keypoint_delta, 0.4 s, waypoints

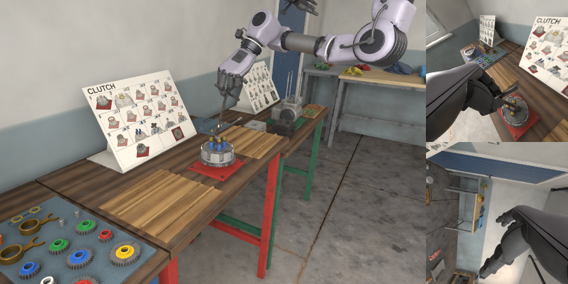R 501 -15 1595, 89 45 -1, 10 -16 98, 96, tips 15 -12 123, 26 105 124, 5 106 125, -16 106 122, -40 102 103. L 44 224 903, -12 96 24, 71 -9 70, 0, tips 15 -38 123, 21 -52 125, 5 -54 125, -12 -42 56, -28 -40 50. Base. Camera 492, 1 40 92, 100 -2 0

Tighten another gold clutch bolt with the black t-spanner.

R500500500t500500500i500500500 L465493538530508467530507466t504473488i499517492m500513493r500500500l500500500 B500500500
